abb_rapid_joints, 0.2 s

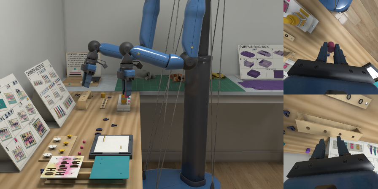R joints 2 1 103 0 -89 -1, 502 -231 116, 26 -1 -96, 2 100 0, 38. L joints -22 -3 110 0 -107 25, 390 95 125, 0 1 -100, -7 100 0, 23. Torso joints 788. Base. Camera 1121 1676 536, -45 -86 -23, -89 46 1
T_ROB_R: MoveAbsJ [2.2,1.4,102.5,0.2,-88.8,-1.0], vmax, fine, tool0;
T_ROB_R: g_MoveTo 38.0;
T_ROB_L: MoveAbsJ [-21.5,-2.9,110.4,-0.4,-107.4,25.3], vmax, fine, tool0;
T_ROB_L: g_MoveTo 22.9;
Set_torso [787.9];
Set_base [0.0,0.0,0.0];

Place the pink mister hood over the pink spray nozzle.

T_ROB_R: MoveAbsJ [8.3,5.1,95.8,1.9,-82.2,-5.4], vmax, fine, tool0;
T_ROB_L: MoveAbsJ [-30.4,-1.4,111.2,0.1,-109.7,34.3], vmax, fine, tool0;
T_ROB_L: g_MoveTo 12.0;
Set_base [0.1,0.0,0.0];
